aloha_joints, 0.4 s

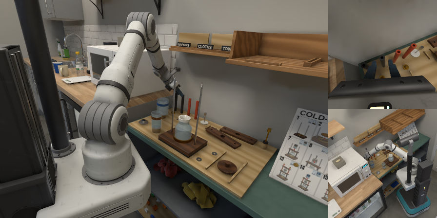R joints -49 44 87 -62 36 99, 611 451 158, 67 -2 -75, -4 -100 0, 34. Torso joints 491. Base. Camera -2 -472 520, 43 81 -40, 89 -46 4
[-0.848, 0.772, 1.524, -1.077, 0.625, 1.727, 0.31, 0.491, 0.000, 0.000, 0.000]

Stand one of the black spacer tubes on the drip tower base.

[-0.821, 0.838, 1.472, -1.101, 0.601, 1.733, 0.31, 0.491, 0.000, 0.000, 0.000]
